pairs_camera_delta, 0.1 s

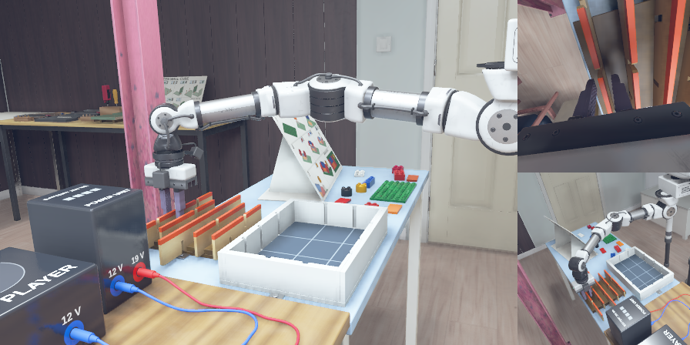R -195 100 1072, 4 97 24, 90 7 -43, 24. Base. Camera 385, -4 -97 -23

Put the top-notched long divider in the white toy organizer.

position x=+0 y=+0 z=+0 rotation rx=+0.0 ry=+0.0 rz=+0.1 grip=-24 | base forward=+0 left=+0 turn_left=+0.0
